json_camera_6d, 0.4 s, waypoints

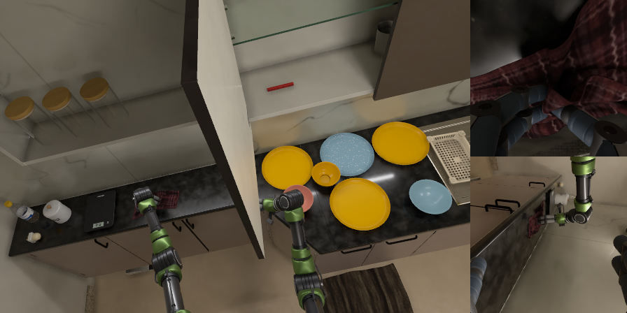R 51 223 1397, -91 11 41, -42 -36 -83, 126, tips 0 -75 146, 12 74 147, -12 74 147. L -431 235 1693, 28 32 91, -89 -28 37, 0, tips 0 8 146, 12 -9 146, -12 -6 147. Base. Camera 1474, -18 -53 -83
{"right": {"position": [0.051, 0.223, 1.397], "rotation": [-0.055, 0.926, -0.374, -0.416, -0.361, -0.834], "gripper": 0.126, "thumb": [0.000, -0.075, 0.146], "index": [0.012, 0.074, 0.147], "middle": [-0.012, 0.074, 0.147]}, "left": {"position": [-0.431, 0.235, 1.693], "rotation": [-0.373, 0.905, -0.205, -0.886, -0.282, 0.368], "gripper": 0.000, "thumb": [0.000, 0.008, 0.146], "index": [0.012, -0.009, 0.146], "middle": [-0.012, -0.006, 0.147]}, "base": [0.000, 0.000, 0.000]}

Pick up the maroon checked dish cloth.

{"right": {"position": [0.051, 0.223, 1.397], "rotation": [-0.055, 0.926, -0.374, -0.416, -0.361, -0.834], "gripper": 0.126, "thumb": [0.000, -0.075, 0.146], "index": [0.012, 0.074, 0.147], "middle": [-0.012, 0.074, 0.147]}, "left": {"position": [-0.434, 0.154, 1.562], "rotation": [-0.362, 0.846, -0.391, -0.929, -0.293, 0.227], "gripper": 0.000, "thumb": [0.000, -0.021, 0.128], "index": [0.012, 0.011, 0.136], "middle": [-0.012, 0.017, 0.135]}, "base": [0.000, 0.000, 0.000]}
